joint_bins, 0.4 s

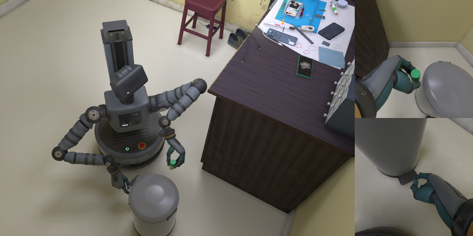R joints 50 56 -87 129 -148 63 -72, 333 -78 123, -19 47 -86, 92 -23 -33, 0, tips 33 78 95, 29 110 121, 5 40 64, -10 37 59, -22 37 54. L joints -21 136 43 136 -104 68 -24, 434 156 434, 50 -39 -77, -56 -83 6, 18, tips 16 -28 125, 21 -60 125, 4 -61 125, -12 -55 122, -28 -57 110. Torso joints 36. Camera 1088 -80 1774, -56 20 -80, 27 96 5

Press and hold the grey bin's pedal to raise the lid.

124 104 126 100 122 123 127 0 128 128 128 128 128 128 128 128 128 128 128 128 128 128 128 128 128 128 128 128 128 128 8 128 128 128 128 128 128 128 128 128 128 128 128 128 128 128 128
